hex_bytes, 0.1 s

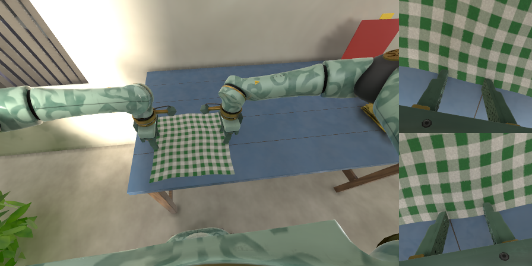R 101 477 333, 0 100 -2, -11 2 99, 50. L -170 477 308, 0 100 0, 11 0 -99, 50. Base. Head -7 54. Camera 509, 0 81 58, 100 0 0

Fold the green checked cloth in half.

8008008008008008008AD8008008008008008008BB800800800800800
